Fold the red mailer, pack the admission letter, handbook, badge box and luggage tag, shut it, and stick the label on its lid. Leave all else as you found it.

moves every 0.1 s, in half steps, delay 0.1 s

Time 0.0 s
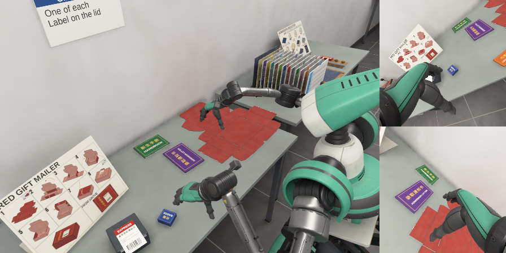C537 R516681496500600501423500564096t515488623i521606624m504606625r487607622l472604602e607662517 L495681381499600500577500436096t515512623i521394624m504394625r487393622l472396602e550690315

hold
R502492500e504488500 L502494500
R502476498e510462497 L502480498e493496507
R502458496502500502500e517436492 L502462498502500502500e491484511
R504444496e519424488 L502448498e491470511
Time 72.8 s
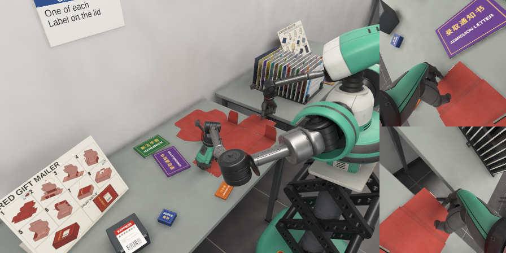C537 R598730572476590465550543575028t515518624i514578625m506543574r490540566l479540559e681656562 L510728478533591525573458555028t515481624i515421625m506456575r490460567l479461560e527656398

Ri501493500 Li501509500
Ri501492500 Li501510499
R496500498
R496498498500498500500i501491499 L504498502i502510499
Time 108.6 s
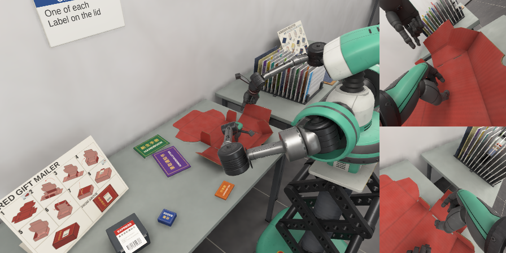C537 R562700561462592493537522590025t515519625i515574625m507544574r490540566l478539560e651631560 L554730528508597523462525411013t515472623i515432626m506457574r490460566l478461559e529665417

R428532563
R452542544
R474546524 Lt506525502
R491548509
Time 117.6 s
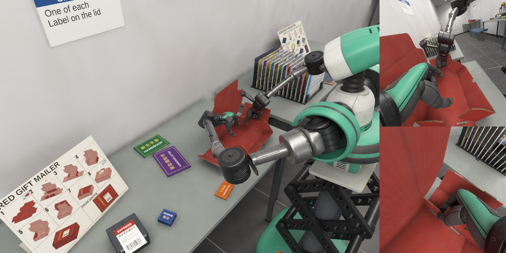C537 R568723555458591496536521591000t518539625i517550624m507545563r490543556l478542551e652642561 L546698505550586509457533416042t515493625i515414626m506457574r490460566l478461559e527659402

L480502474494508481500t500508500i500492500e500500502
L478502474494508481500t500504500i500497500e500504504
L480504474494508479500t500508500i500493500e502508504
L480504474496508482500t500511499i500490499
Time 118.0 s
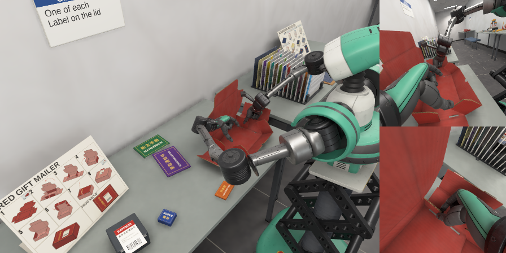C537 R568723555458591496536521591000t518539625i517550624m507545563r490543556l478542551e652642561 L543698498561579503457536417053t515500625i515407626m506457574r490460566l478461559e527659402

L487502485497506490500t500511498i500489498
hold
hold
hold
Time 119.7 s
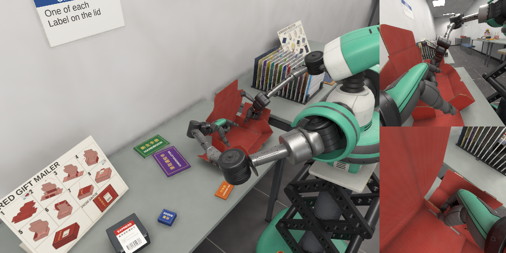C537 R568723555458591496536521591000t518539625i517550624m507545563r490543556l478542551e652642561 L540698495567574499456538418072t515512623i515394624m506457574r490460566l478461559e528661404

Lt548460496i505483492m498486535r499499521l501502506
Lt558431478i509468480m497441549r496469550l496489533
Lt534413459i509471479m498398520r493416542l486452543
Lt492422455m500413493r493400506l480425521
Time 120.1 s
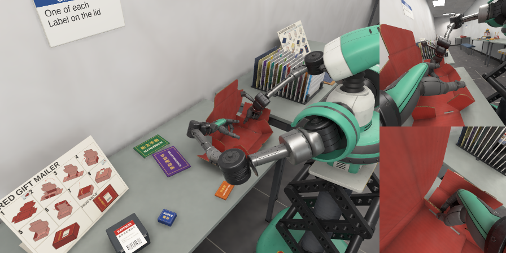C537 R568723555458591496536521591000t518539625i517550624m507545563r490543556l478542551e652642561 L540699495567574499456538418050t575460611i522371611m503419624r488445608l479458584e528661404

Lt476453473i503493493r497436484l484434494
Lt481480489i501495494m501489491r500480486l495464482
Lt492495498i501497496m501493493r500493492l500488490
L500510502498498498500i500499498r499494494l501494494
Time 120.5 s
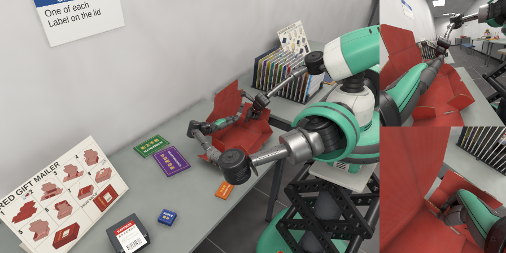C537 R568723555458591496536521591000t518539625i517550624m507545563r490543556l478542551e652642561 L540698495567574499456538418026t558397575i526361603m504351607r483361603l459381589e528661404

L506540499496488496500t499499499
L512570497495480493500i501494493r500498498
L508588499496484496500i501494493
L502588502e509528511
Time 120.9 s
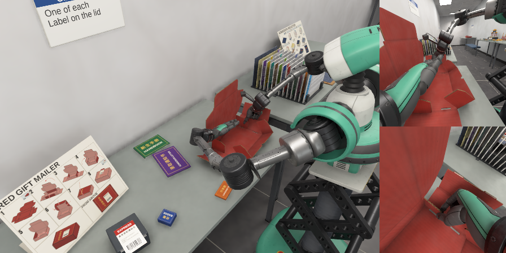C537 R568723555458591496536521591000t518539625i517550624m507545563r490543556l478542551e652642561 L542708494569572503465537414027t556396574i526360602m505347602r482355597l460377585e529663401

L498578504
L498564504i500497496
L500550504
L498538504
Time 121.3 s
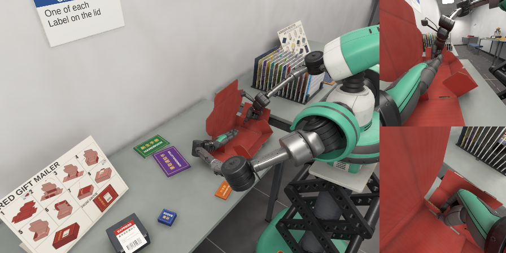C537 R568723555458591496536521591000t518539625i517550624m507545563r490543556l478542551e652642561 L542722494569572504466537414028t556396574i526360601m505347602r482355597l460377585e531669403

L498528504
L498524502
hold
L498518500l498502502
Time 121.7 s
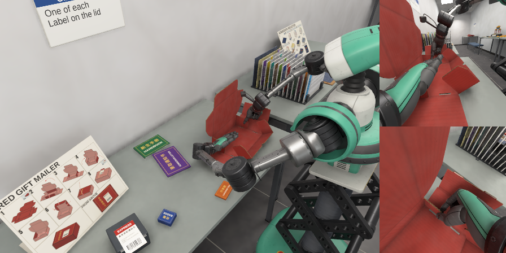C537 R568723555458591496536521591000t518539625i517550624m507545563r490543556l478542551e652642561 L542726494568573506465539415028t556396574i526359601m505347602r482355597l462376583e532671405

Ll497502503
hold
L498518500l496503503
L498520500l497504504
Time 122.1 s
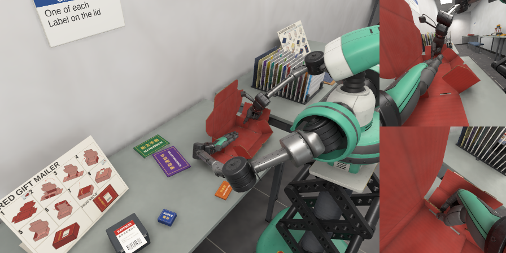C537 R568723555458591496536521591000t518539625i517550624m507545563r490543556l478542551e652642561 L542726495567574506465539415028t556396574i526359601m505347602r482355597l461376584e532671405

L500522498l497503503
L500524498l496502502
hold
hold
Rt501532484i505475486 Ll497504503
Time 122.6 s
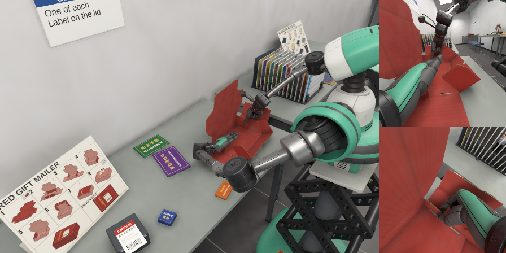C537 R568723555458591496536521591000t518539625i517550624m507545563r490543556l478542551e652642561 L542726495566575507464539415028t556396574i526359601m505347602r482355597l460376584e532671405

R500530500498500498500t500516494i502487494 L498524498l497504503
R498526502500500500500t500499500i500499500
R498524502i500501500 L500524500l497503503
R496518500t499499500i500502500
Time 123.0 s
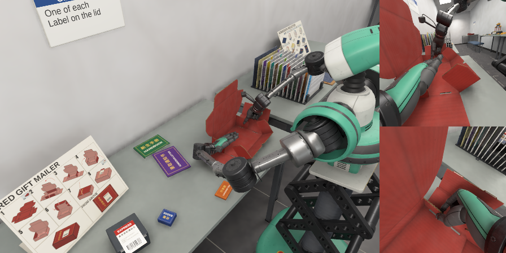C537 R568725555457590497536521591000t519536625i517551624m507545563r490543556l478542551e652643560 L542727495565575507464540416028t556396574i526359601m505347602r482355597l461378585e532671404

R496486502t499499500i500502500 Ll496503503
R496456502t499501500i500501500 Ll496503503
R496424504t499495499i499506500m500500502r500499501l500499501e516458506
R502410498498498498500t498490499i498513500r500499502l501497503e520450506
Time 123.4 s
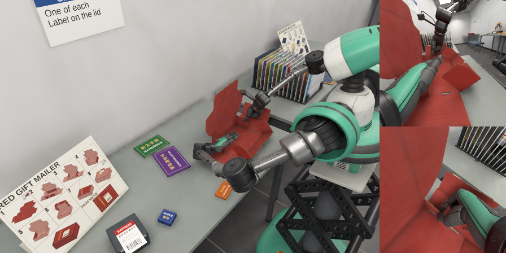C537 R568716554457590496536521591000t518535625i517554624m507545563r490543556l478542551e653639561 L542727495565576508464540416028t556396574i526359601m505347602r482355597l460378585e532671404

R526428480495498489500t498485499i499518501m500499507r500498506l500499503e525458506 Ll496503504
R552460457490496479500t498488500i499515501m500497506r500499504l501499505e522474504 L500524496
R566476444487496473500m499499506r500499507l501499504e520480504 Ll496503503
R568482442487496473500t499498500m499500505l500500503e520484504
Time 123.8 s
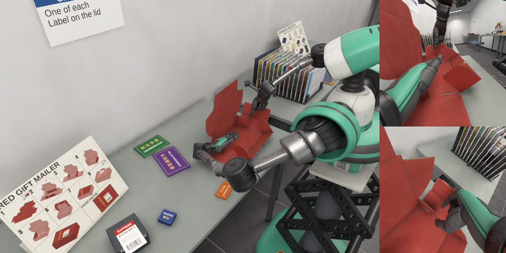C537 R576705548465593492536521591022t516521624i515572625m507543570r490541561l478540556e657633562 L542726495565576508464540416028t556396574i526359601m505347602r482355597l460377585e532671404

R564492446486496475500r500499503l500500502e512490501 Ll496502502
R555502455488496477500r500500501l500500502
R533522471492496483500 L501526494l497501500
R513536489 Ll497502501
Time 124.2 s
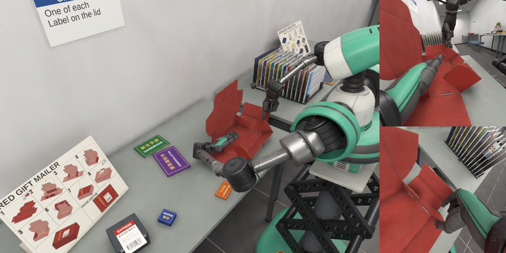C537 R590704538481597484538523590024t515520624i515574625m506543574r490540566l478540559e660631563 L542726495565576508463540416028t556396574i526359601m505347602r482355597l460377585e532671404

R500544500
R496542502
R496540502
R496538500 Ll497501499
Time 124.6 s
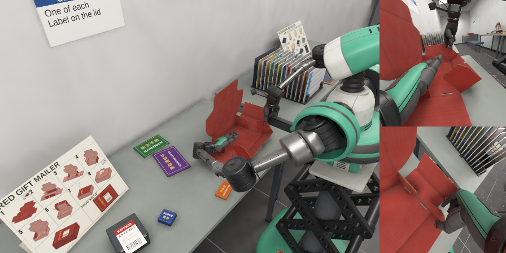C537 R590712537483597483537523590024t515520624i515574625m506543574r490540566l478540559e659634563 L542726495565576508463540416028t556396574i526359601m505347602r482355597l460378587e532671404

R496524502 Ll497501499
Ll497501499
Ll497501499
R498502502 Ll496500498
Ll496499497
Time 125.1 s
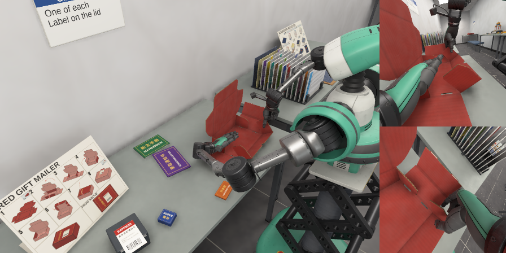C537 R591716537483597483537523590024t515520624i515574625m506543574r490540566l478540559e658637562 L542726495565576508463540416028t556396574i526359601m505347602r482355597l460378586e532671404

R496492504500502498500 L501524494l496499496
R496484504t500503500i500498500 Ll496499495
R496486502t500505500i500496500 L501524494l496499495
Ri500496500 Ll496499495
Rt500504500i500496500 L500520498l497500498
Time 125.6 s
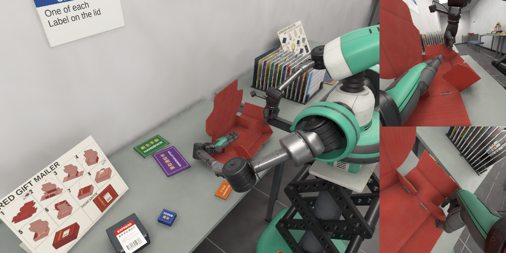C537 R591713537483597483538522590021t515522624i515572625m506543574r490540566l478540559e659636562 L542727495565576507464539416028t556396574i526359600m505347602r482355597l460375580e532671404

R496502504t500504500i500496500 L500520500l497502501
Ri500496500 L498522500l497503504
Rt500504500i500495500 Ll497503505
Rt500504500i500495500 Ll497503505
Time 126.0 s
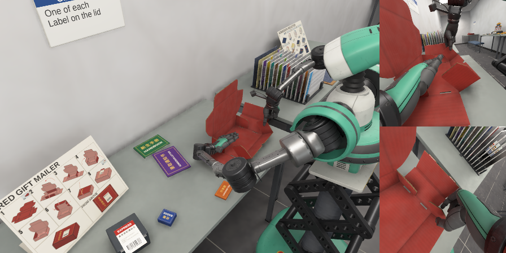C537 R591713537483597483538522590014t515527624i515568625m506543574r490540566l478540559e659636562 L542727495565575508464540415028t556396574i526359600m505347602r482355597l459374577e532671404

Rt500504500i500495500 Ll497503505
Rt499504500i500495500 L500524498l497504505
Rt499504500i500495500 Ll497504505
Rt499504500i500495500 Ll497504505
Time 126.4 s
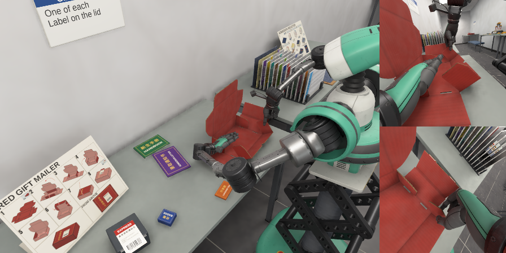C537 R591713537483597483538522590006t515532624i516562626m506543574r490540566l478540559e659636562 L542727495565576508464540416028t556396574i526359600m505347602r482355597l460374580e532671404

Rt500504500i500495500 Ll497504505
Rt500504500i500494500 Ll497504505
Rt501504500i501494500 Ll497504505
Rt500504500i501495499 L500524496l497504505
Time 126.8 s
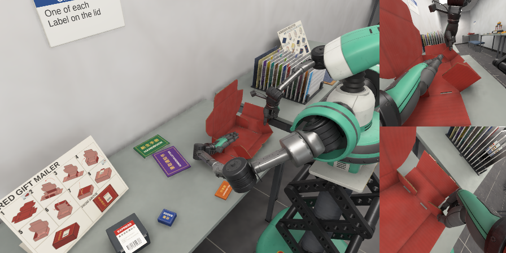C537 R591713537483597483538522590000t515537624i516556626m506543574r490540566l478540559e659636562 L542727495565576508464540416028t556396574i526359600m505347602r482355597l460376582e532671404

Rt500506498i501493497
Rt502518493i503482492m500500498r500500498l501500498 Ll497504505
Rt504528486i506472485m501500497r500500497 Ll497504505
Rt503531485i505469483m501500497r500500497l501500497 Ll497505506
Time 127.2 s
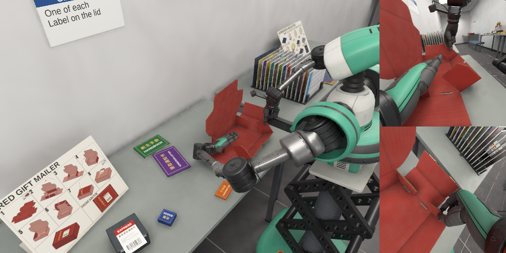C537 R591713537483597483538523590000t516538624i518553626m506543573r490540565l479540559e659636562 L542727495565576508464540416028t556396574i526359600m505347602r482355597l460376584e532671404

R493502505t502530485m500500497r500500497
R481508514m500500497r500500497l500500498e488496497 L501526494l496504504
R468514523m500500497r500500497l500500498 L501526494l496504504
R463518527m500500497r500500497l500501498 L501524494l496503502
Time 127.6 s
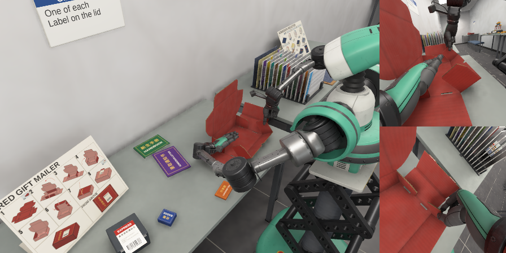C537 R590713538483597483538522590000t516539624i517552625m506544569r490540561l479540555e658635562 L542727495564576508463540416028t556396574i526359600m505347602r482355597l460377586e532671404

R465522527
R467524525m500500497r500501498l500501498 Ll497503503
R470526523 Ll497503502
R472526519
